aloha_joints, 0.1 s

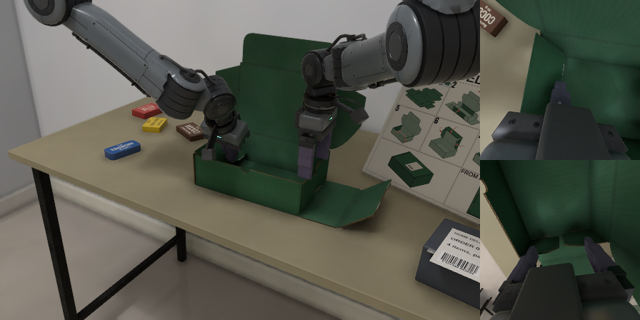R joints -9 16 -34 92 -26 -73 -28, 274 -111 88, 2 0 -100, 100 -1 2, 93. L joints -1 20 -77 81 47 -49 37, 274 91 55, 52 9 -85, 1 -99 -10, 0. Torso joints 686. Base. Camera -551 -374 522, 79 42 -45, 48 -88 2
[-0.016, 0.346, -1.350, 1.406, 0.828, -0.863, 0.643, 0.00, -0.165, 0.276, -0.588, 1.614, -0.453, -1.278, -0.497, 0.99, 0.686, 0.000, 0.000, 0.000]

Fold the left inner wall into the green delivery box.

[-0.020, 0.358, -1.385, 1.343, 0.897, -0.777, 0.644, 0.00, -0.155, 0.259, -0.575, 1.573, -0.465, -1.267, -0.507, 1.00, 0.685, 0.000, 0.000, 0.000]
